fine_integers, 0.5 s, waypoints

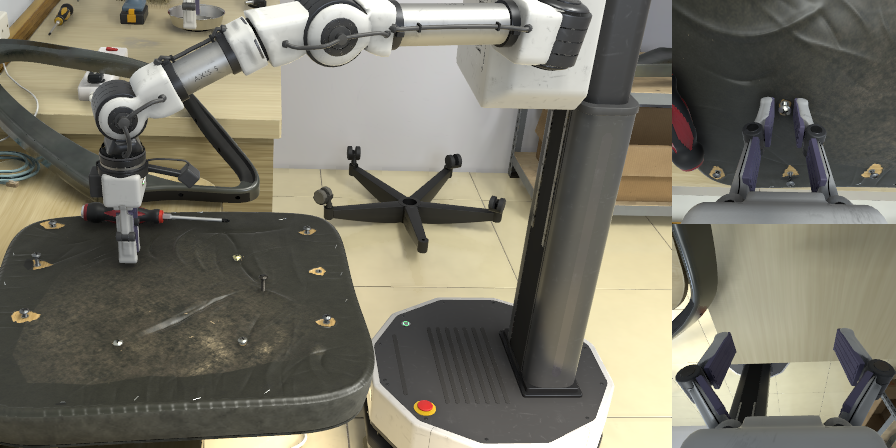R 680 -248 239, 0 0 -100, 0 -100 0, 96. L 719 441 96, 0 0 -100, -1 100 0, 20. Camera 516 1561 767, -8 -87 -49, -100 6 5
67957,-24781,23929,31390,-15,-33,9600,71917,44101,9630,-208,31396,-48,1989

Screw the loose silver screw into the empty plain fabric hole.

67930,-24786,23914,31398,-15,-15,9600,71977,44099,9615,13089,28532,-113,790
